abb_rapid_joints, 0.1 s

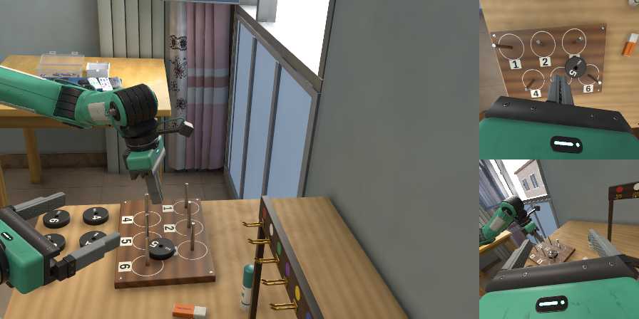R joints -27 62 43 121 -56 39 -40, 505 -431 1073, 77 64 -7, 63 -77 -9, 110. L joints 73 -4 -63 75 -125 103 50, 629 -139 924, 20 -7 -98, -30 -95 1, 2. Torso joints 555. Camera 565 -993 1452, 24 86 -45, 97 -23 7
T_ROB_R: MoveAbsJ [-27.1,61.9,43.0,121.0,-56.4,38.8,-39.6], vmax, fine, tool0;
T_ROB_R: g_MoveTo 110.0;
T_ROB_L: MoveAbsJ [72.5,-4.4,-63.2,75.2,-125.4,102.9,50.1], vmax, fine, tool0;
T_ROB_L: g_MoveTo 1.7;
Set_torso [555.4];

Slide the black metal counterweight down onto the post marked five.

T_ROB_L: MoveAbsJ [72.8,-4.6,-63.5,74.7,-124.6,102.1,46.7], vmax, fine, tool0;
T_ROB_L: g_MoveTo 35.4;
